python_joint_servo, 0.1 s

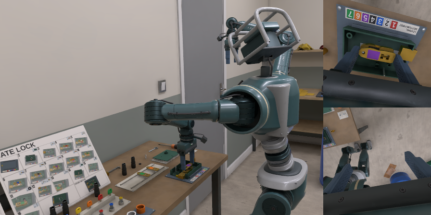R joints 7 139 20 91 -37 109 -163, 311 -358 505, 0 0 -100, 0 -100 0, 110. L joints 92 32 -115 118 80 -68 -93, 356 101 41, 0 -1 -100, 0 100 -1, 73. Torso joints 440. Base. Camera -287 1182 595, 57 -79 -21, -82 -58 -5
right.servo_j([0.116, 2.425, 0.357, 1.586, -0.647, 1.901, -2.848])
right.gripper.move(0.110)
left.servo_j([1.605, 0.562, -2.000, 2.055, 1.397, -1.189, -1.620])
left.gripper.move(0.073)
torso.move(0.440)
base.move(0.000, 0.000, 0.000)

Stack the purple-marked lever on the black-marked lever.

left.servo_j([1.598, 0.558, -2.003, 2.050, 1.390, -1.186, -1.619])
left.gripper.move(0.069)
